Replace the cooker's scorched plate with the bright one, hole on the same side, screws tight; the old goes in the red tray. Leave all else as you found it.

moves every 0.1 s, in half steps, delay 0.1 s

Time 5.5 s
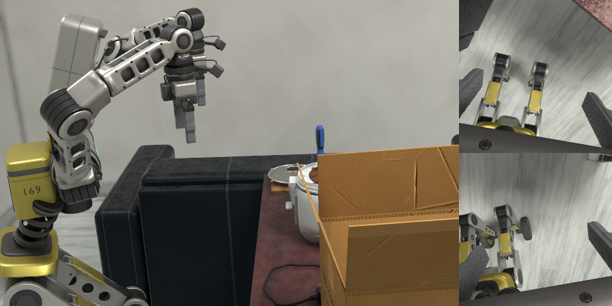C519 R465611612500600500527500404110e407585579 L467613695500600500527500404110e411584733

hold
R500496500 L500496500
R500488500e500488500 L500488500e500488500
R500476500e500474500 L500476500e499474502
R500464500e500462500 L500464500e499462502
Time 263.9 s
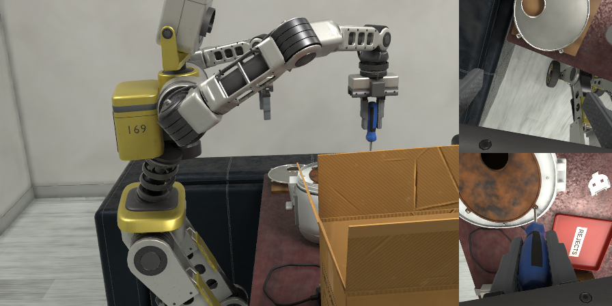C519 R577623639497600499600503501024e528558588 L516644755500600500507500400110e451605783

R500508500
R500512500
hold
hold
R500512500502476501500
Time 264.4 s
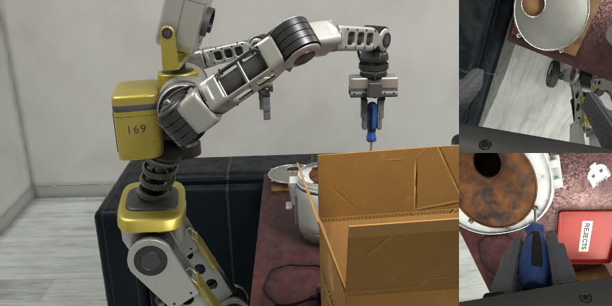C519 R577623639497600499600503493024e528558589 L515644755500600500507500400110e451605783

R498512499502458501500
R492512498502468494500
R485512495504484489500
R487512496503478490500
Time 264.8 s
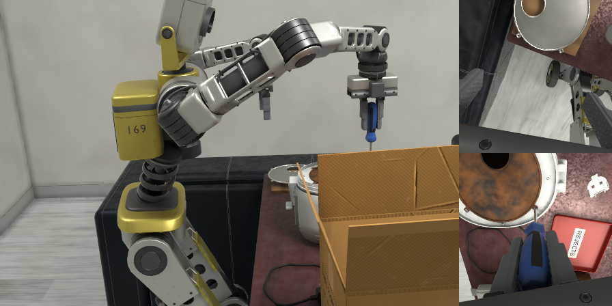C519 R576623639499600499599501512024e528558587 L516644755500600500507500400110e451605783

R496512499501460498500
R508512502497442510500
R513512504494428513500
R509512505495410509500
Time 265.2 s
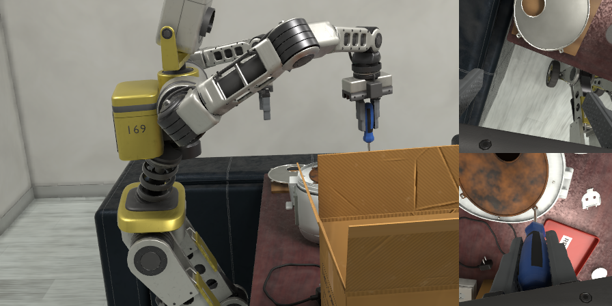C519 R575623639500600500590500543024e529560585 L515644755500600500507500400110e451605783

R499512502499394502500
R496512499502386501500
R496512499502386501500e506516487
R498512499500386500500
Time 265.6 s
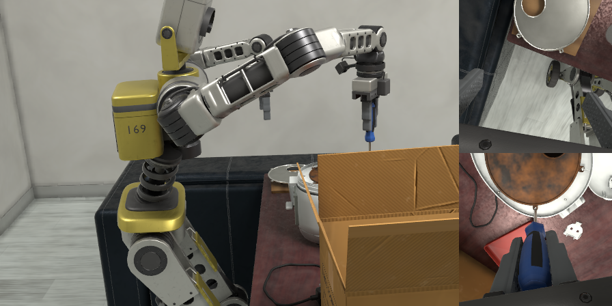C519 R575623639499600498536502593024e530564584 L515644755500600500507500400110e451605783

R496512499500386500500
R499512497500386500500
R499512497499386502500
R499512497500386500500
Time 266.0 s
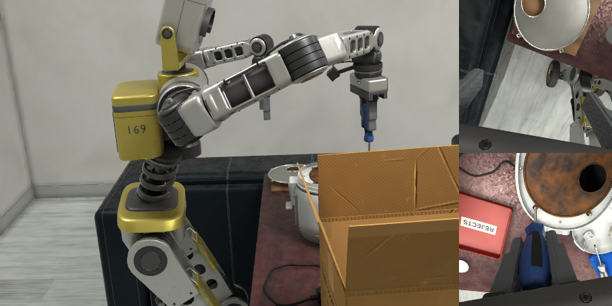C519 R575623639501600498466502594024e531566582 L515644755500600500507500400110e451605783

R499512496500386500500e503516484
R499512496500386500500
R501512496500386500500
R503512497499386502500
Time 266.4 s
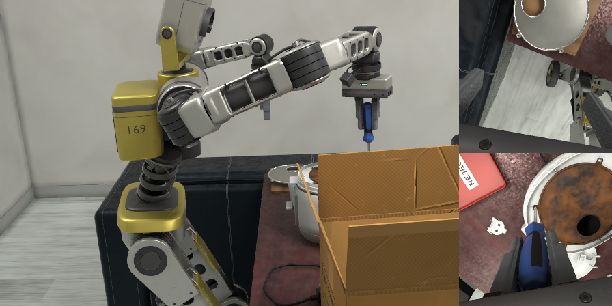C519 R574623638503600499408503539024e532569579 L515644755500600500507500400110e451605783

R503512497499388502500
R503512497500400500500
R501512496500418500500e502512492
R503512499500450500500
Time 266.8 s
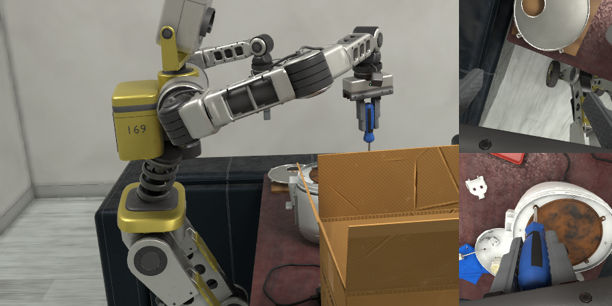C519 R575623638503600501410503457024e533573577 L515644755500600500507500400110e451605783

hold
hold
hold
R501506498502508501500
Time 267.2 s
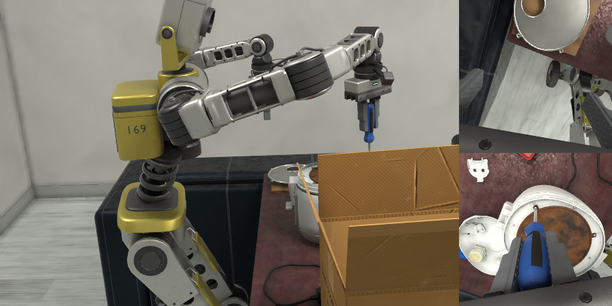C519 R575623638502600501417503445024e533573577 L515644755500600500507500400110e451605783

R501500498502524501500
R500498500501550503500
R500498500501576503500
R502498501501598503500
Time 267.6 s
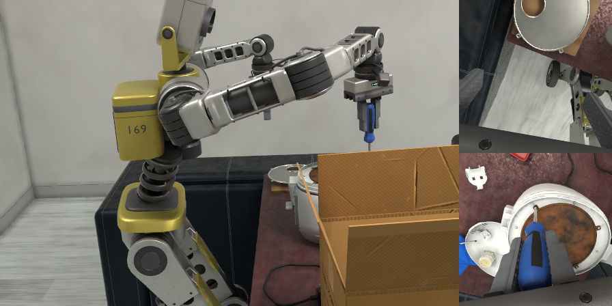C519 R575623637502600502405502469024e533573577 L516644755500600500507500400110e451605783

R502500501501610503500e494480506
R502500501499616502500
R501498503499618504500
R501500503501618504500
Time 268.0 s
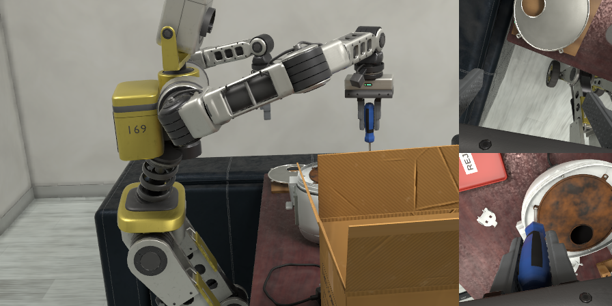C519 R575623638501600501413500549024e532569579 L516644755500600500507500400110e451605783

R502500501499618502500
R502500501497618501500
R503500503497618503500e494478519
R503500503497618503500
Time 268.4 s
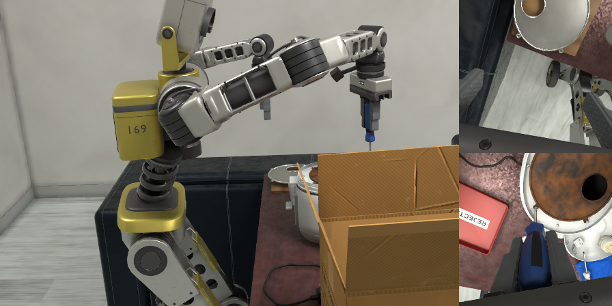C519 R575623638499600500482500598024e531565582 L516644755500600500507500400110e451605783

R503498503497618501500
R502500501497618501500
R502500501497618501500
R501500503496618501500
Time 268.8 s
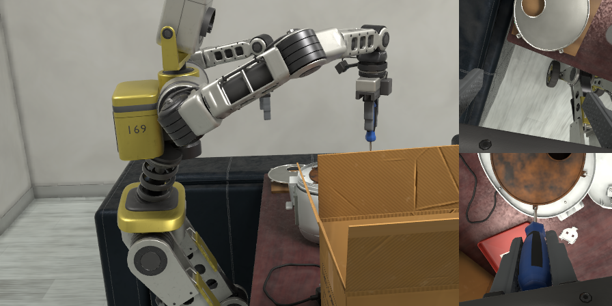C519 R576623638498600500555501583024e530563584 L516644755500600500507500400110e451605783

R501500503496616501500e490478520
R502500501496602501500
R503500499498584499500
R500504500498548499500
